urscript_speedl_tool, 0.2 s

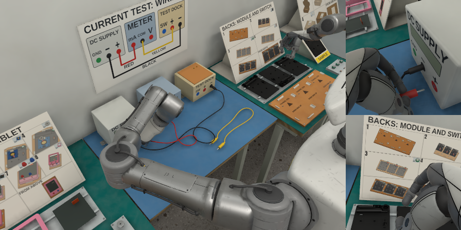R 487 749 1114, -36 93 -13, -33 0 94, 11, tips 17 32 122, 18 70 123, 7 47 80, -11 44 71. L -147 912 768, -15 92 37, 76 -14 64, 0, tips 18 -41 122, 20 -61 123, 7 -49 67, -11 -47 60. Base. Camera 951, -2 71 70, 100 3 0

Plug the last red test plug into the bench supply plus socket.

speedl(in_tool([0.000, 0.000, 0.000, 0.00, 0.00, 0.00]), a=5) # right
rq_move(228) # right
set_thumb([0.000, 0.000, 0.000]) # right
set_index([0.000, 0.000, 0.000]) # right
set_middle([0.000, 0.000, 0.000]) # right
set_ring([0.000, 0.000, 0.000]) # right
speedl(in_tool([0.000, 0.000, 0.000, 0.00, 0.00, 0.00]), a=5) # left
rq_move(255) # left
set_thumb([-0.005, 0.040, 0.025]) # left
set_index([-0.008, -0.039, 0.030]) # left
set_middle([0.000, 0.000, -0.006]) # left
set_ring([0.000, 0.000, -0.007]) # left
set_base([0.000, 0.000, 0.00])
